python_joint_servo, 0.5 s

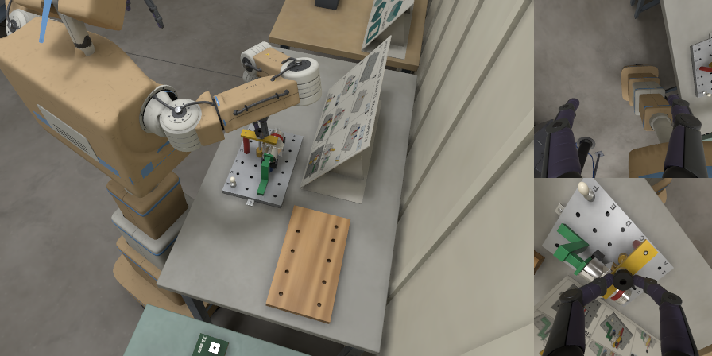R joints 97 35 -112 114 -71 -2 107, 341 -248 153, 0 -1 -100, 48 88 0, 23, tips 0 -20 145, 0 20 146. L joints 135 28 -107 108 -83 39 -103, 347 218 396, 0 0 -100, 0 -100 0, 126, tips 0 75 146, 0 -74 147. Torso joints 670. Base. Camera -347 -782 1207, 44 32 -84, 59 -81 0
right.servo_j([1.699, 0.607, -1.958, 1.995, -1.246, -0.039, 1.863])
right.gripper.move(0.023)
right.move_thumb(0.000, -0.020, 0.145)
right.move_index(0.000, 0.020, 0.146)
left.servo_j([2.358, 0.484, -1.869, 1.891, -1.447, 0.678, -1.797])
left.gripper.move(0.126)
left.move_thumb(0.000, 0.075, 0.146)
left.move_index(0.000, -0.074, 0.147)
torso.move(0.670)
base.move(0.000, 0.000, 0.000)

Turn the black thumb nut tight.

right.servo_j([1.719, 0.600, -1.979, 1.997, -1.231, -0.022, 2.423])
right.gripper.move(0.030)
right.move_thumb(0.000, -0.024, 0.146)
right.move_index(0.000, 0.024, 0.146)
left.servo_j([2.360, 0.483, -1.870, 1.888, -1.448, 0.680, -1.800])
torso.move(0.669)
